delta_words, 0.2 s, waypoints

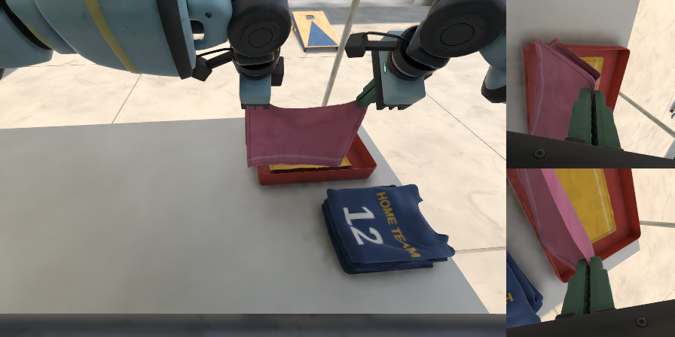R 232 231 382, 0 85 53, 0 -53 85, 2. L 4 232 384, 1 85 53, 1 -53 85, 2. Base. Head 0 50. Camera 530, 0 77 64, 100 0 0

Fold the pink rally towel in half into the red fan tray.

R right 0 tipaway 0 close 2 L right 0 close 2 B502481498
